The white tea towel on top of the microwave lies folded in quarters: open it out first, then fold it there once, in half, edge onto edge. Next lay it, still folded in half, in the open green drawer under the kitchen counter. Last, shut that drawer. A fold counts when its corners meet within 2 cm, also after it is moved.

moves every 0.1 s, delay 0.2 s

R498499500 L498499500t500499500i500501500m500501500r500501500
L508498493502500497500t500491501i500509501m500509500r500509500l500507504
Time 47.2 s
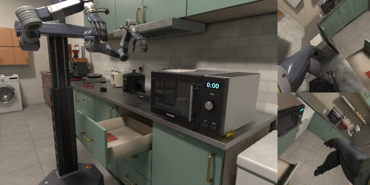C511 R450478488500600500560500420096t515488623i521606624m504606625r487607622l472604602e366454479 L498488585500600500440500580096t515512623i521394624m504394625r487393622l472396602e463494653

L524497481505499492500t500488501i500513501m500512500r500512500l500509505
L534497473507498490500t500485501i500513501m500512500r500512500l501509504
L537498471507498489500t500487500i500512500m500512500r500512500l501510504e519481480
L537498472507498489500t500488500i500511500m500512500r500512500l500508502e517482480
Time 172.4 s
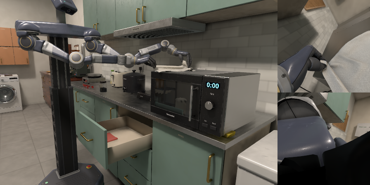C511 R527514577573561531569434470000t513542625i522550626m504551627r487547621l473549609e397505545 L589513575533592478416539537000t515460625i518449626m504451626r488453622l472451609e480505590

R497492493502502508500 L497494493501501498500
R497491493502502508500e504487504 L497493493501501498500
R497485486506504511500e505483504 L497489486502503496500
R496476477510507513500 L496481477504505493500
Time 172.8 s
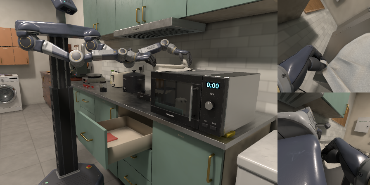C511 R527511574567568531574442466000t513543625i522550626m504551627r487547621l473549609e398502544 L589511573535591479417541538000t515460625i518449626m504451626r488453622l472451609e479506589

R495472470513510511500 L495478473505505492500
R495471469514511508500 L495477471505505492500
R495471469514511505500 L495477472505505492500
R495471471514511503500 L495476473504506492500
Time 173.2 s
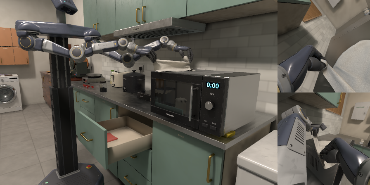C511 R526501564559573535577462449000t513543625i522551626m504551627r487547621l473549609e400495544 L588504563543589482424546547000t515460625i518449626m504451626r488453622l472451609e479505585

R495471471514512501500 L495475473504506492500
R494470470514512501500 L495474473505505492500
R494471470514511499500 L495473473505505492500
R494469470514511497500 L495472473504506492500
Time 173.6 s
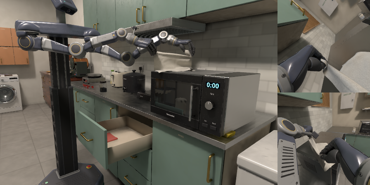C511 R526489551562567540568479430000t513543625i522551626m504551627r487547621l473549609e401489540 L587493550551584484435551556000t515460625i518449626m504451626r488453622l472451609e478502580

R494470470511509496500 L495471472504506492500
R494468471506507495500 L496470473505505492500
R494468472502506495500 L496469473505505492500
R495467471500505496500 L495468473504506492500
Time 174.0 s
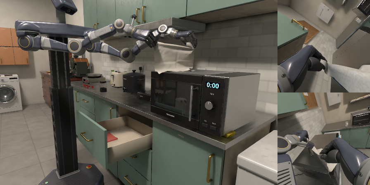C511 R525475537571557542556491418000t513543625i522551626m504551627r487547621l473549609e402485536 L586481538560579485446553565000t515460625i518449626m504451626r488453622l472451609e479496576

R495467471500504496500 L495467473504506492500
R494466472500504495500 L495467473505505492500
R494469474499504494500 L495468475504505492500
R494472475499504493500 L496471478504505493500
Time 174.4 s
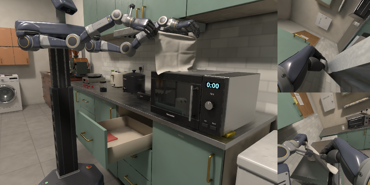C511 R524459523578551536548488413000t513543625i522551626m504551627r487547621l473549609e402476530 L585465524568572486459553574000t515460625i518449626m504451626r488453622l472451609e479483572

R495477480499503493500 L496476482503504494500
R495480485499502494500 L496480486502503495500
R496488492 L497488492501502497500
R497495497499501499500
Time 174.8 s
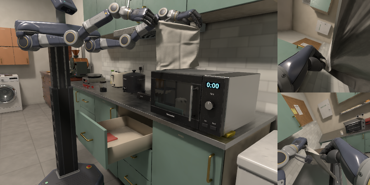C511 R523449514584544532543483411000t513543625i522550626m504551627r487547621l473549609e401473527 L585455516573566485468553579000t515460625i518449626m504451626r488453622l472451609e479473570

R497499500
hold
hold
hold
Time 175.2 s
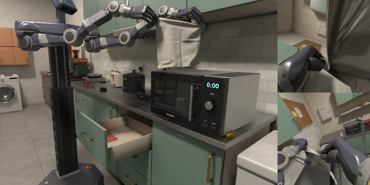C511 R523447512585543531542482411000t513543625i522550626m504551627r487547621l473549609e401472527 L585452514574565485470553580000t515460625i518449626m504451626r488453622l472451609e478469570

hold
hold
hold
hold
